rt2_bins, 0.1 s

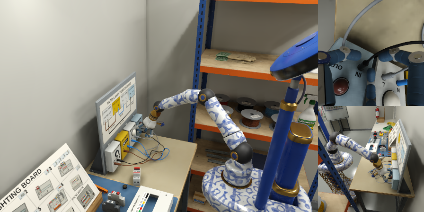R 686 -201 71, 43 0 -90, -3 100 -1, 35, tips 0 -28 133, 21 12 133, -22 13 132. Base. Camera 119 1094 1013, 30 -84 -46, -94 -34 1

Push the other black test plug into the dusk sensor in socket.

0 127 128 130 128 129 126 169 128 128 128 127 127 128 127 129 128 128 128 128
